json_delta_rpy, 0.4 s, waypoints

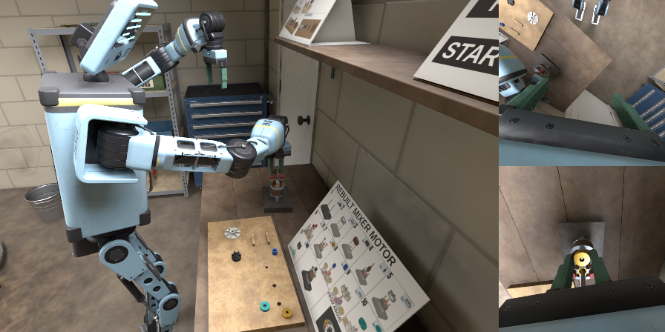R 589 -177 959, 0 0 -100, 94 -34 0, 29. L 432 11 1317, 0 0 -100, 0 100 0, 110. Base. Camera -54 -992 1547, 46 74 -48, 84 -54 -2

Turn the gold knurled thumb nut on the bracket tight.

{"right": {"position": {"x": 0.2, "y": 0.6, "z": -1.6}, "rotation": {"roll": 0.0, "pitch": 0.0, "yaw": 45.6}}, "left": {"position": {"x": 0.1, "y": 0.0, "z": -0.3}}}
